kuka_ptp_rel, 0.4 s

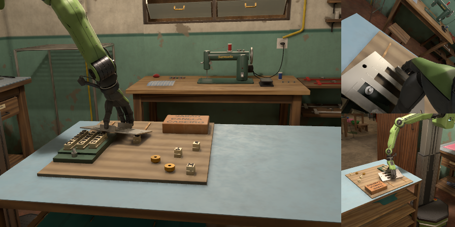R joints -62 55 63 20 53, -5 -582 49, -24 -9 -97, 97 -4 -23, 96, tips 17 -22 118, 21 114 119, 4 112 122, -12 112 120. Torso joints 912. Base. Camera -1013 -1100 407, 92 29 -27, 29 -96 -3

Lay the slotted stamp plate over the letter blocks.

PTP_REL {A1 0.33, A2 1.92, A3 -8.20, A4 14.79, A5 6.14}
SET_thumb({thumb_x -0.3, thumb_y -1.0, thumb_z 0.3})
